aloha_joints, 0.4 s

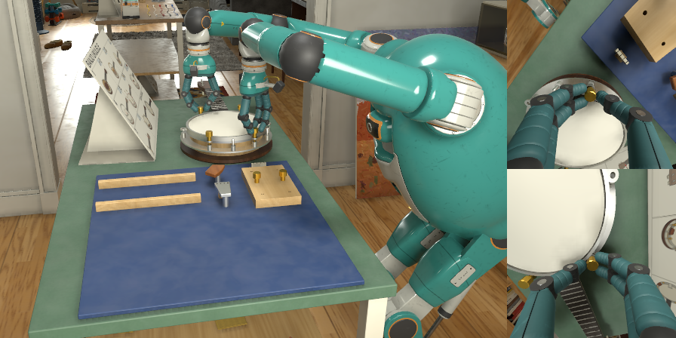R joints 113 65 -65 80 -85 100 -129, 595 -242 88, 0 1 -100, 99 -16 0, 12, tips 0 -16 145, 12 13 147, -12 13 147. L joints 135 36 -83 91 -71 86 131, 463 -52 88, 0 0 -100, 66 75 0, 12, tips 0 15 145, 12 -15 146, -12 -13 146. Torso joints 362. Base. Camera 601 1279 568, -9 -91 -41, -99 10 0
[2.350, 0.628, -1.457, 1.584, -1.241, 1.509, 2.290, 0.09, 0.000, 0.015, 0.145, 0.012, -0.015, 0.146, -0.012, -0.013, 0.146, 1.967, 1.139, -1.133, 1.404, -1.480, 1.754, -2.251, 0.09, 0.000, -0.016, 0.145, 0.012, 0.013, 0.147, -0.012, 0.013, 0.147, 0.362, 0.000, 0.000, 0.000]

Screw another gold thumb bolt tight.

[2.357, 0.627, -1.466, 1.586, -1.235, 1.502, 2.390, 0.00, 0.000, 0.003, 0.140, 0.012, -0.006, 0.143, -0.012, -0.006, 0.143, 1.965, 1.139, -1.129, 1.405, -1.482, 1.756, -2.352, 0.00, 0.000, -0.007, 0.142, 0.012, 0.007, 0.144, -0.012, 0.007, 0.144, 0.362, 0.000, 0.000, 0.000]
